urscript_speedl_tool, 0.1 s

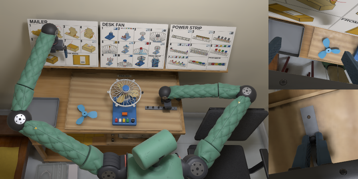R 381 1727 944, 31 95 0, 1 0 -100, 11. L -384 1333 1061, 0 100 0, 100 0 2, 110. Camera 1762, 6 85 53, 100 -7 0

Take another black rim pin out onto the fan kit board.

speedl(in_tool([0.000, 0.000, 0.000, 0.00, 0.00, 0.00]), a=5) # right
rq_move(206) # right
speedl(in_tool([0.000, 0.000, 0.000, 0.00, 0.00, 0.00]), a=5) # left
rq_move(0) # left
